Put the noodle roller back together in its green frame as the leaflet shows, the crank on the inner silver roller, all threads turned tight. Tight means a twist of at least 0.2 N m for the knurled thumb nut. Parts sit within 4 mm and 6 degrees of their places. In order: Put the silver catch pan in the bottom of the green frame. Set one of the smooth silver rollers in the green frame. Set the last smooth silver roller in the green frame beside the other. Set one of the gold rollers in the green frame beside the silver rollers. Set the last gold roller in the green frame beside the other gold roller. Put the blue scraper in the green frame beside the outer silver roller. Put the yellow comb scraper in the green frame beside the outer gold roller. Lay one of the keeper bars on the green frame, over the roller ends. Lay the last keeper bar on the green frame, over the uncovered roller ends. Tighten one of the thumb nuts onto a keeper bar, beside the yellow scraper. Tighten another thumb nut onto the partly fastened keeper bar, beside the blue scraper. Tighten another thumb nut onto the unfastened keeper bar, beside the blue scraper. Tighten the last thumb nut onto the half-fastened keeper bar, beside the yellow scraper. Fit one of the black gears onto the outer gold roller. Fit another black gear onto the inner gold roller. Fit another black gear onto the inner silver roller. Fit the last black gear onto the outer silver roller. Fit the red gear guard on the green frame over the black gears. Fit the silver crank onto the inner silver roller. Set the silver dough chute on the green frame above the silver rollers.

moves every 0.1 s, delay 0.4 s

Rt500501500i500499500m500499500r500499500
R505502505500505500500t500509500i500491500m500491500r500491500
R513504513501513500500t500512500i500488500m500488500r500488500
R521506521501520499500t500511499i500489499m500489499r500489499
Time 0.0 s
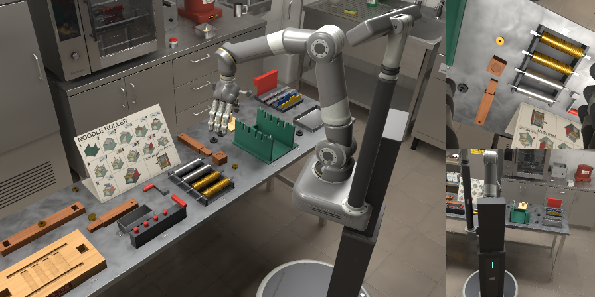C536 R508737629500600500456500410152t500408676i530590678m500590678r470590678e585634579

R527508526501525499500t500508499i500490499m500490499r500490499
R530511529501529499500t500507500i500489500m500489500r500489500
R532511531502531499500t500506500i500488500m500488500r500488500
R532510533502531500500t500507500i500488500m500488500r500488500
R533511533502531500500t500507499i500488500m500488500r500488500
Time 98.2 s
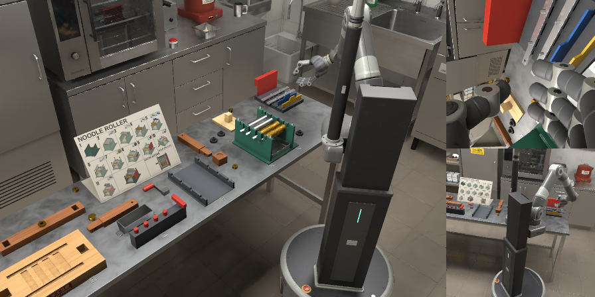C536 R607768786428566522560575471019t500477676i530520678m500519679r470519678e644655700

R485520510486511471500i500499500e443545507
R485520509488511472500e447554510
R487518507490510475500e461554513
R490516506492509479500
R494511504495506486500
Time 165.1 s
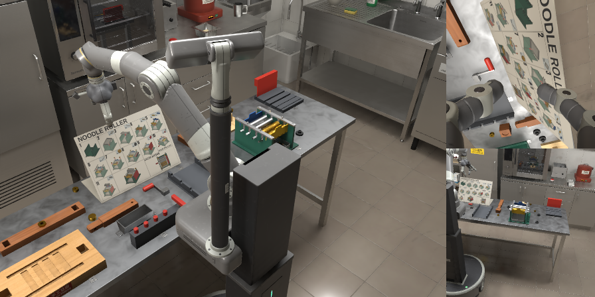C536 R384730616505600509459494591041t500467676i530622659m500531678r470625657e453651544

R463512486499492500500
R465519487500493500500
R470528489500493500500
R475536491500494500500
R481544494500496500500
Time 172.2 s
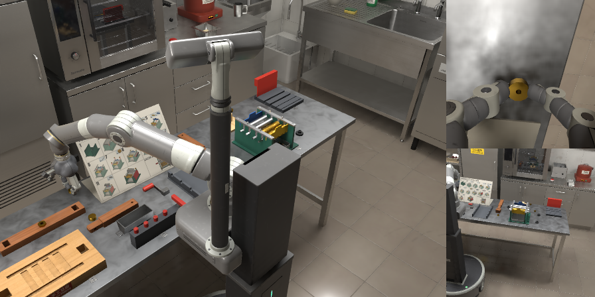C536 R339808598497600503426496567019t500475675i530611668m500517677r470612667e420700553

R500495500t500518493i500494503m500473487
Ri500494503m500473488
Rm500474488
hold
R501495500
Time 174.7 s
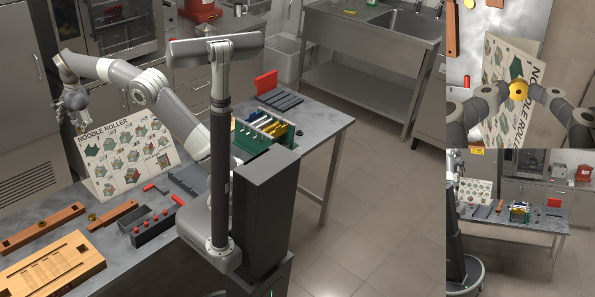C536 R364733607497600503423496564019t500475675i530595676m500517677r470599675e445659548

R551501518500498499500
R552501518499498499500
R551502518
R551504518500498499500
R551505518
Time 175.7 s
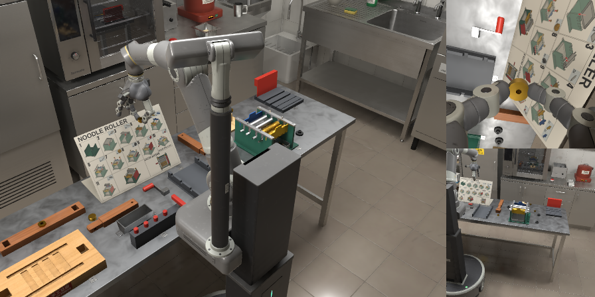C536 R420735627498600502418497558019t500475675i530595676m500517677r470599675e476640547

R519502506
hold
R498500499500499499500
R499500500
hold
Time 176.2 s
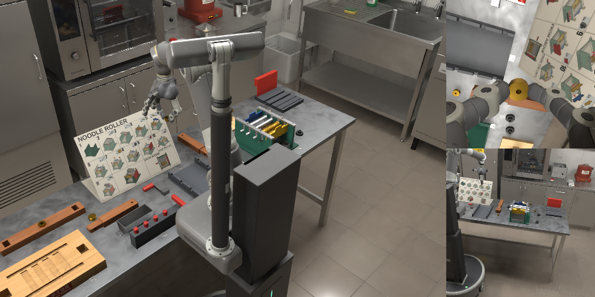C536 R445739636498600502417497555019t500475675i530595676m500517677r470599675e483638548

R511502504
R532505511500499500500
R548507517
R552508518500498500500
R551509517500498500500
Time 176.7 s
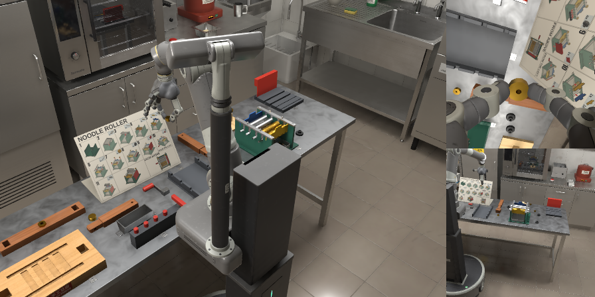C536 R445739636499600502416498554019t500475675i530595676m500518677r470599675e483638548

R550508517500498500500
R551508517500498499500
R551508518500498499500
R550508517
R550508517500499500500
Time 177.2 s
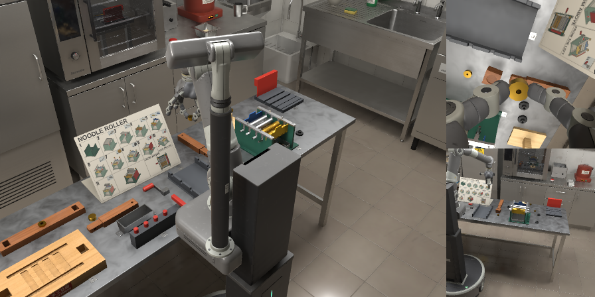C536 R471743645498600501414498552019t500475675i530595676m500517677r470599675e488639552

R551508517500498500500
R551508518500498499500
R550508518501498499500
R550508517501498499500
R551508517500498499500
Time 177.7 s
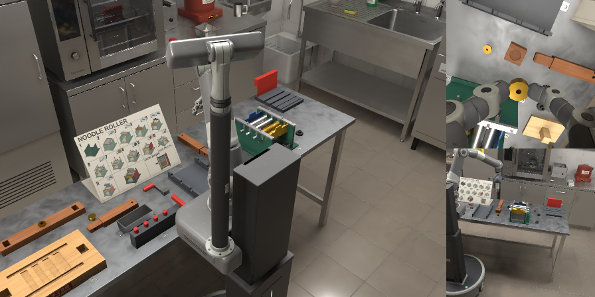C536 R499748654499600500413499549019t500475675i530595676m500517677r470599675e493641561

R551509517500498500500
R550509517501498500500e516516525
R550508517501498499500
R550508517
R551508517500498500500
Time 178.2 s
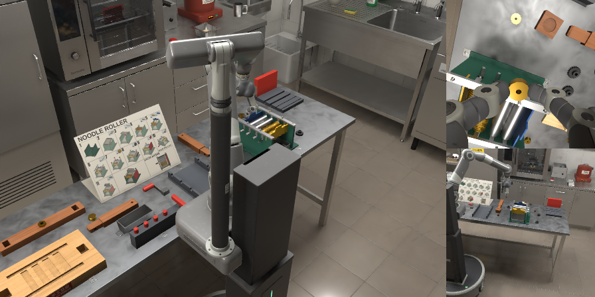C536 R527752664499600500411500545019t500475675i530595676m500518677r470599675e500647574

R551508517
R551509517501498499500
R550509517501498499500
R549509517501498499500
R544512516
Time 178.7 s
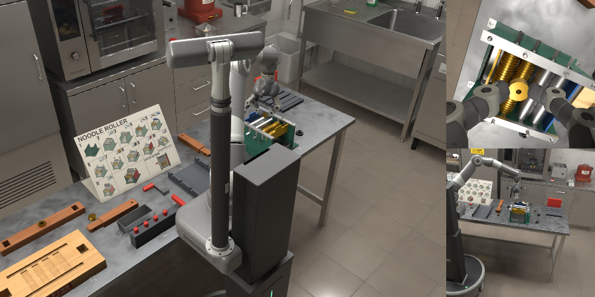C536 R554757674499600500409499542019t500475675i530595676m500517677r470599675e511658588

R536514513501499500500
R526514509
R516513505500499499500
R507509502
R501504501
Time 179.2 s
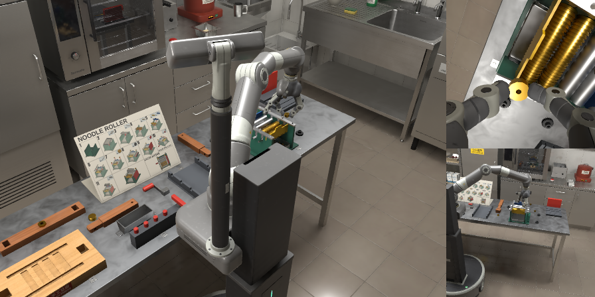C536 R580763683500600500408500539019t500475675i530595676m500517677r470599675e528675599

R500500500501500500500m500475489
hold
hold
R499501499
R499503498
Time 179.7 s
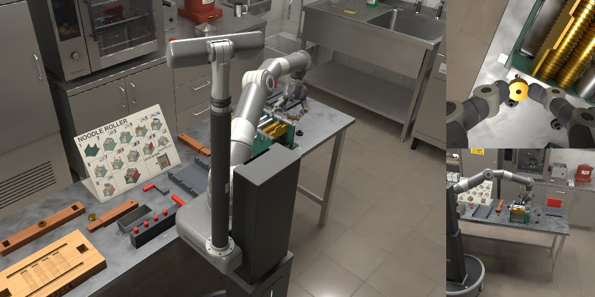C536 R587768685500600499407500538019t500475675i530595676m500518677r470599675e535684602

R500505497
R500505498
R500504499
R500504499
R500504500
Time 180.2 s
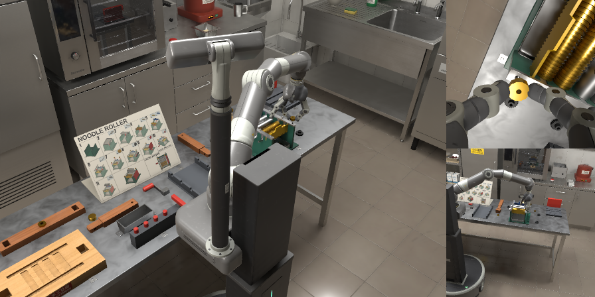C536 R586769685500600500407500538019t500476675i530595676m500518677r470599675e535683602

R500504500
R499503500
R499502500
hold
R499501500
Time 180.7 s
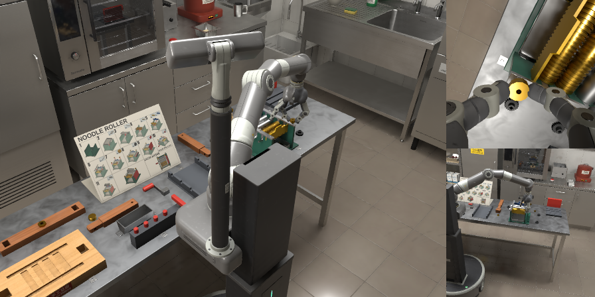C536 R587772684500600500407500538019t500476675i530595676m500518677r470599675e535683602

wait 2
R499501500500522500500
R499501500500544500500
R499501500500551500500e487506507
R499501499500552500500
R498501499499552500500
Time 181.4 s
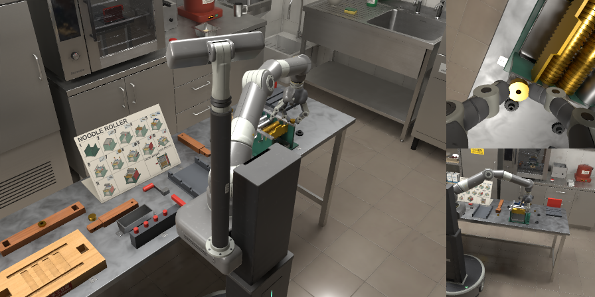C536 R587772684500600500409500541019t500475675i530595676m500518677r470599675e535683602

R498501499499552500500
R498501499500552500500
R497501499500552500500
R497501499500552501500
R497501500500552501500
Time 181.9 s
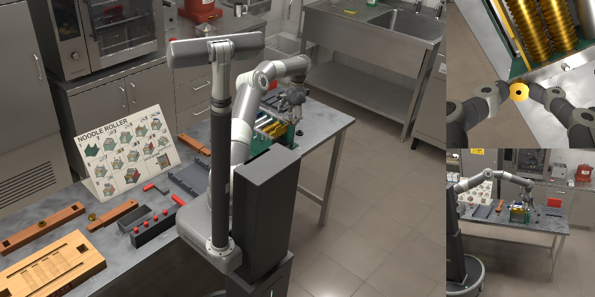C536 R587772684500600500483500599019t500476675i530595676m500518677r470599675e530686605

R497501500500552501500e489511507
R496501500499551500500
R496501500499551500500
R496501501500551501500
R497501501501552501500
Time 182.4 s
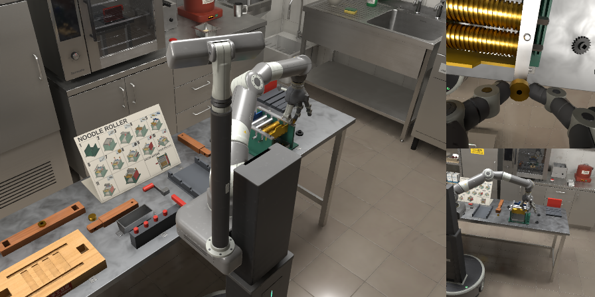C536 R588772684500600501573499568019t500476675i530595676m500518677r470599675e525689608

R496501501500552501500
R496501501500551501500
R497501502500551501500e493515505
R497501502500552500500
R497501502500552500500t500512496m500479492
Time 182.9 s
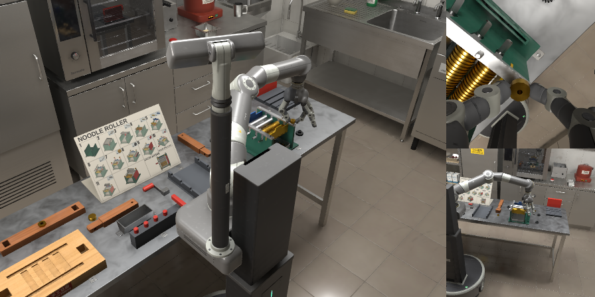C536 R587772684501600500597499477019t500477675i530595676m500519678r470599675e521695611

R497501502501552501500t500504499m500492498
R497501502501544501500t500499500m500501500
R497501502501508500500t500498500m500502500
R498501502500469500500t500497500m500502500e501495498
R499500501500451500500t500497500
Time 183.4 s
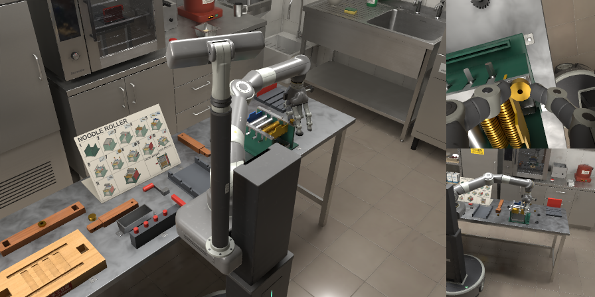C536 R587772684501600499534499406019t500477675i530595676m500519678r470599675e518702613

R501500500500448500500t500499500m500499499
R501500500500448500500t500501500
R500499500500448500500e506489496
R499499500500449500500m500497499
R499500500500449500500m500497499
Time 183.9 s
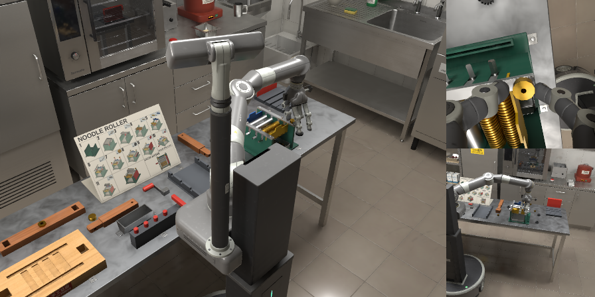C536 R586773684500600500557500418028t500474675i530595676m500525679r470599675e517701613

R500499500500448500500
R500499501500449500500m500496499
R500499500500449500500m500496499e506492496
R500500499500449500500
R499500499500449500500
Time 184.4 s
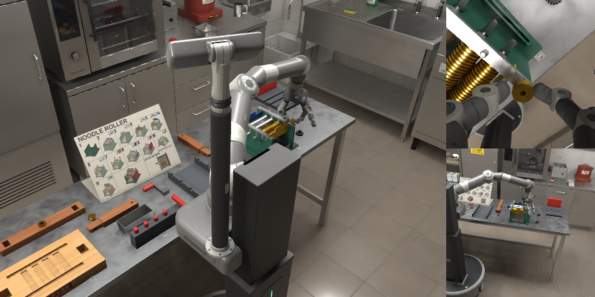C536 R587773684500600500600500503027t500475675i530595676m500525678r470599675e521695611

R499500500500449500500
R500499500500449500500
R500500500499449500500
R500499500500449500500m500499500
R501500499500449500500m500501500e506495495
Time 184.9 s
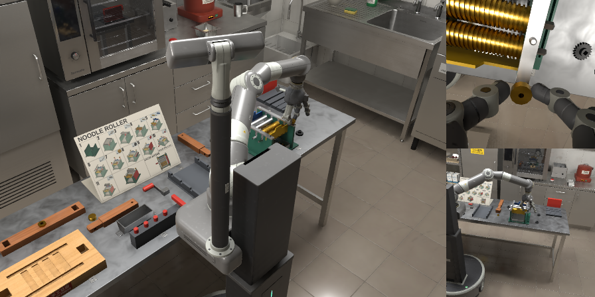C536 R586772684500600501553500585024t500475675i530595676m500522677r470599675e525689608

R501500499500449500500t500501499
R501500501500449500500m500502501
R500499501500449499500
R500500500500452500500t500499501i500530480m500499501r500525482
R500500500500471500500t500504499i500528482m500492497r500523484
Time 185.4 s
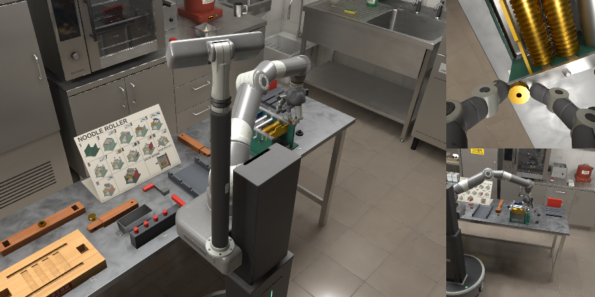C536 R586773684500600500458500591025t500474675i530595676m500522677r470599675e530686605

R501500500500491500500t500513496i500517489m500480492r500513491
R500500499500499500500t500521492i500495504m500469486r500495503
Rt500518494i500492506m500474489r500492506
Ri500492506r500492506
Rt500516494i500492505m500477490r500492505
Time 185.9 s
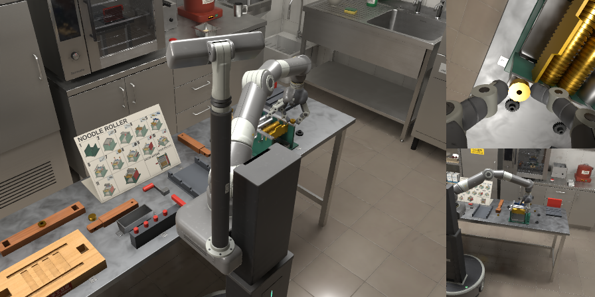C536 R587772684500600500407500538023t500474675i530619661m500520677r470619662e535683602

Rt500514495i500492505m500478491r500492505
Rt500513496i500492505m500480492r500492505
Rt500512496i500492505m500481493r500492505
R499498499i500493504m500482493r500492504
Rt500511496i500496502m500483493r500495502
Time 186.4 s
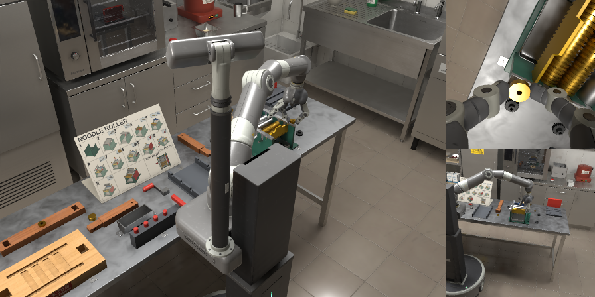C536 R587773684500600500407500537020t500476675i530607670m500519677r470607670e535683602

Rm500483494r500497501
Rt500510497i500498500m500484494r500497501
R500499499i500498501
R500499499500512500500i500497501m500485494
R500499499500533500500t500509497i500497501m500486495
R500499499500547500500
R499499498500552500500m500487495
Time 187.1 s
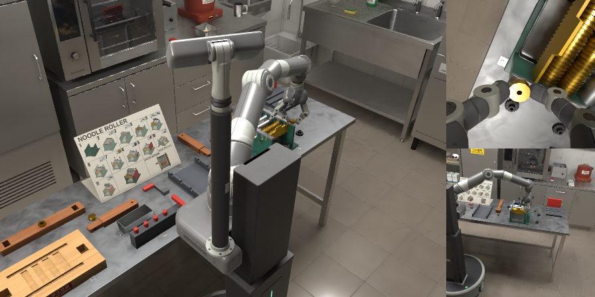C536 R587772684500600500407500538020t500476675i530598675m500519677r470597675e535683602

R499499498500552500500t500508497e487506507
R499499498500552500500
R499499499500552500500t500507498
R499499499500552500500
R499499499500552500500t500508498m500485495
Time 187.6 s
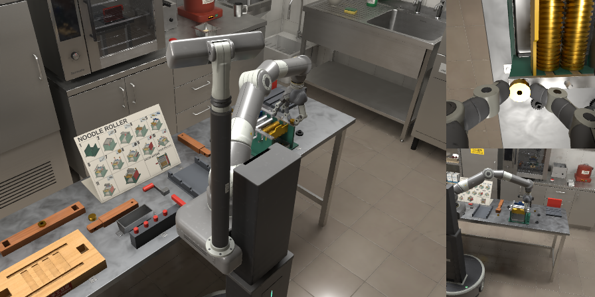C536 R587772684500600500446500584021t500476675i530594676m500520677r470595676e532684604

R498499499500552500500
R498499499500552501500
R498499499500552501500t500506498m500487495
R498499499500552500500t500505498m500489496e490511508
R498499499500552500500t500503499m500490497
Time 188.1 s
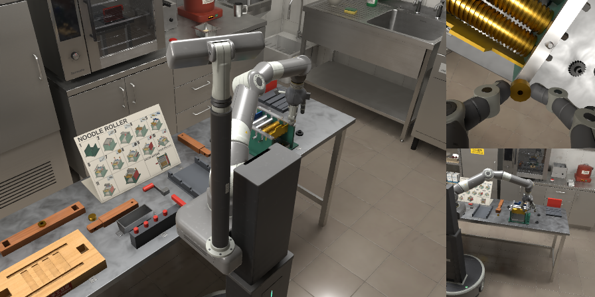C536 R587772684501600500549499587021t500476675i530594676m500520677r470595676e525689607

R498499500500552500500m500491497
R499499499500552500500
R499499500500552500500
R499500500500552500500t500503499
R499500500501551500500e492514506
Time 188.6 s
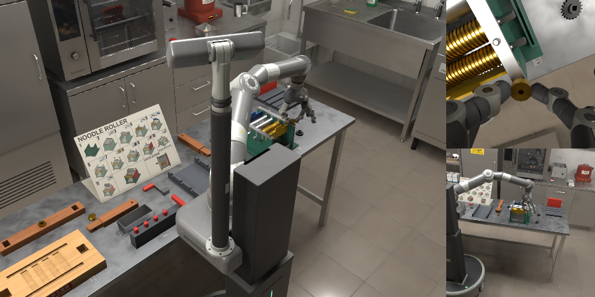C536 R587772684500600500599500517021t500477675i530594676m500521678r470595676e522693610

R499500500501551500500
R498499500500552500500t500502499m500495498
R499499500500552501500t500501500m500501500
R499500500500527500500t500499500m500502500
R499499500500485500500t500497500m500503500
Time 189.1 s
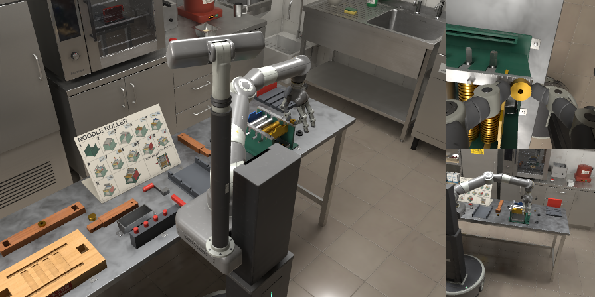C536 R587772684500600500568500427022t500476675i530594676m500521678r470595676e518700613

R500499499500457500500
R501499499500449500500m500502500e504489497
R501500500500449500500i500510495m500502500r500510495
R500500500500449500500t500499500i500517491r500519489
R500500499500448500500i500517491r500520488
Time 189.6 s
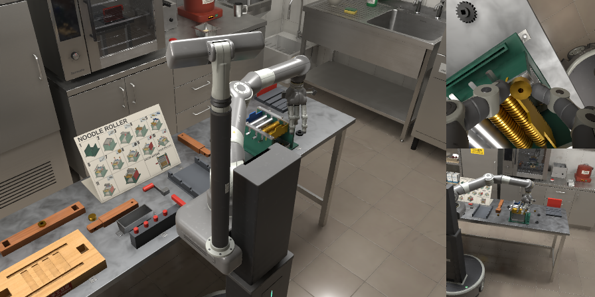C536 R586772684500600500522500402025t500475676i530594676m500523678r470595676e517703614

R500499499500448500500i500516490r500518488
R500499500500449500500i500514490r500511492e506492496
R500500500500449500500i500511491r500508494
R500500500500449500500r500505496
R500499500500449500500i500503497
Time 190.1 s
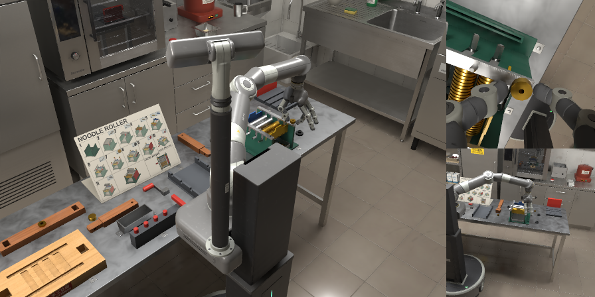C536 R587772684500600500593500464030t500473676i530609669m500526678r470611667e520696611

R500499500500449500500i500505496r500501499
R499500500500449500500
R500500499500450500500i500504497
R500500499500449500500i500501499r500502498
R500499500500449500500e507495496
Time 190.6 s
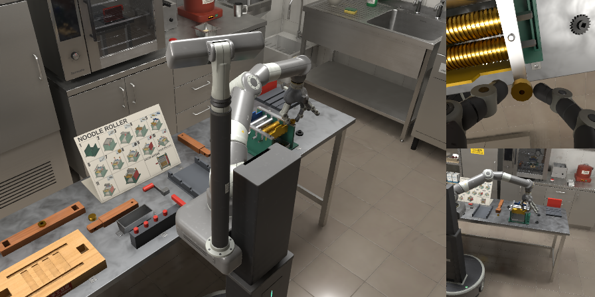C536 R587772684500600500575500566030t500472676i530621661m500526678r470625657e525690608

R500499500500449500500
R500500500500449500500
R500500500500449500500i500502498
R500499500500450500500i500502498m500499500r500502498
R500500500500449500500t500506498i500500499m500490497r500500499
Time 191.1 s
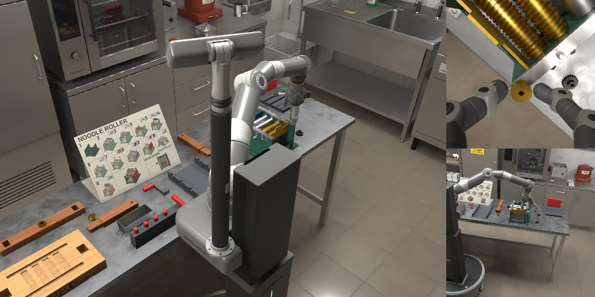C536 R587772684500600500496500600030t500472676i530624658m500526678r470623659e529686606

R500500500500461500500t500503500i500502498m500497500r500502498
R500499499500482500500t500505499i500502498m500492498r500502498
R499499500t500512496i500500499m500482493r500500499
Rt500520492i500496503m500469485r500496503
R500500500t500519493i500493505m500473488r500493505
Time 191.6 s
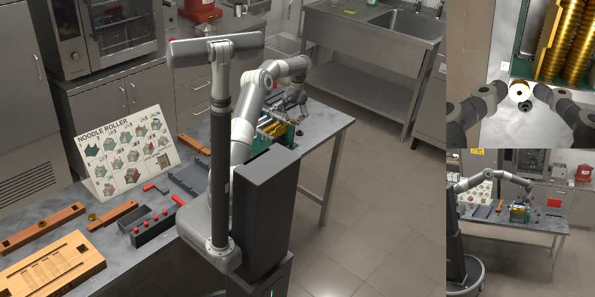C536 R587772684500600500415500552028t500473675i530622659m500524678r470622659e534683603

Ri500494504m500475489r500494504
R500499500500503500500t500516495i500497502m500477491r500497502
R500499500500522500500t500515495i500499500m500479491r500499500
R500500500500542500500t500514495m500480492e489504505
R500500500500550500500t500512496m500482493
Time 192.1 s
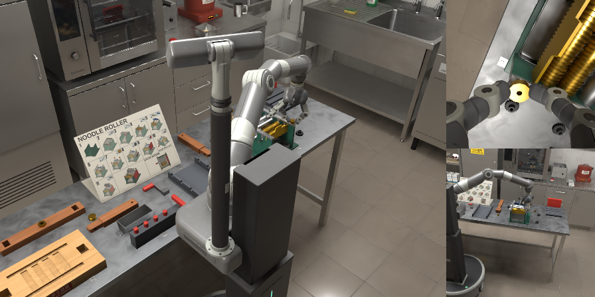C536 R587772684500600500407500538019t500477675i530613667m500519676r470613667e535683602

R500500500500551500500t500511497m500483494
R500500499500551500500t500510497m500485495
R500500499500551500500t500509497m500486495
R500500499500551500500t500508497m500487495
R500500499499551500500t500506498i500506496m500489496
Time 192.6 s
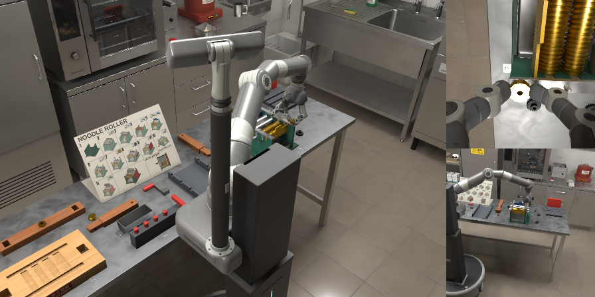C536 R587772684500600500439500579019t500477675i530603674m500519677r470603674e532684604

R500500499499552500500t500505498m500490496r500506496e490510506
R499500499500552500500m500490497
R500500498500551500500m500489496
R500500498500551500500m500488496
R500500499500551500500t500506498m500487495r500505497e491511506
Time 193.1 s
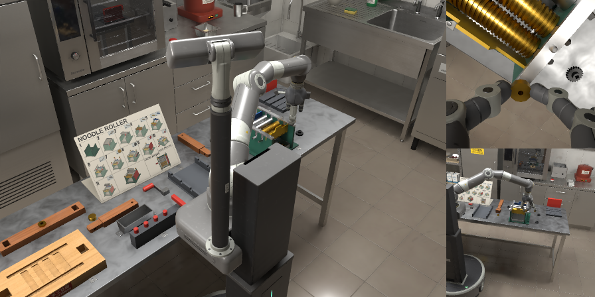C536 R587772684500600500532500595020t500477675i530602674m500521677r470602674e527688607

R499500498500551500500m500486495
R499500498500551500500
R499500498500552501500
R499500499500552501500
R499500499500551500500e493513505
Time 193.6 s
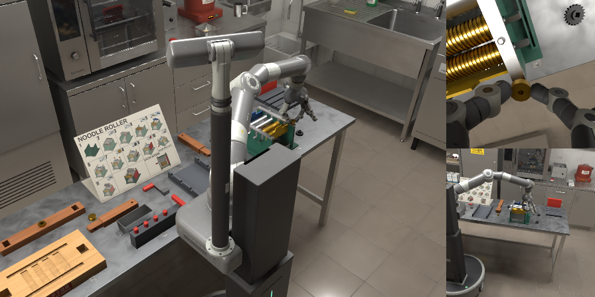C536 R587772684500600500597500526020t500477675i530603673m500521677r470603673e522693610

R498499499500551500500
R498500499500551500500t500505498i500504498m500490497
R498500499500551501500t500502499i500501499m500497499
R498499499500544501500t500499500i500499500m500501500e496513504
R499500500500508500500t500498500i500499501m500503500
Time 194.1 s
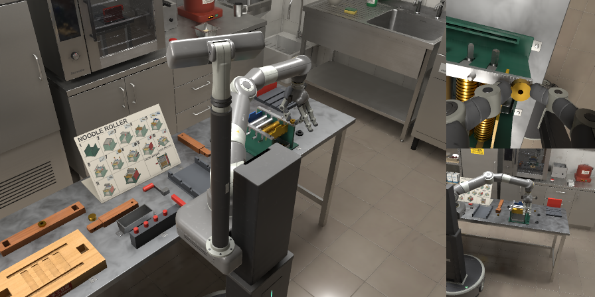C536 R587772684500600500574500433020t500477675i530603673m500520677r470608670e519699612

R500500500500468500500t500498500i500496502m500503500
R500500499500451500500
R500499499500448500500i500501500r500502499
R500500500500448500500t500499500r500503498
R500499500500449500500
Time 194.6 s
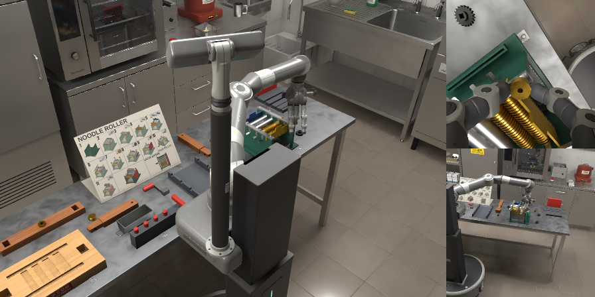C536 R587772684500600500521500402024t500475675i530604673m500523677r470608670e517703614

R500499500500449500500i500503498e504491496
R500500500500449500500i500508495m500501500r500505496
R500500500500449500500
R500500500500449500500i500506496
R500499499500449500500t500499500i500505496r500506496
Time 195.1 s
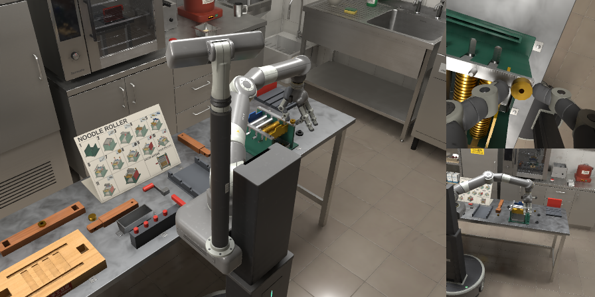C536 R587772684500600500589500455027t500474675i530604673m500524677r470609669e520696612

R500499499500449500500i500508493r500505496
R499499500500449500500i500509493r500505496
R500500500500449500500r500505496e507495496
R500500500500449500500i500505496r500506495
R500500499500449500500t500499500i500503497m500501500r500513489
